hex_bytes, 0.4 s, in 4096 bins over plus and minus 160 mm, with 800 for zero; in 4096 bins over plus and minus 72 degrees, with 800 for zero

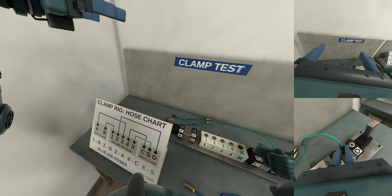R 570 479 218, 66 61 44, 57 -2 -82, 13. L -103 -24 317, 66 18 73, 74 3 -67, 110. Base. Camera 578, 0 58 81, 100 0 0

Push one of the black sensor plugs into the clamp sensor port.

7F480481A7FB7FC7FDBD2800800800800800800000800800800
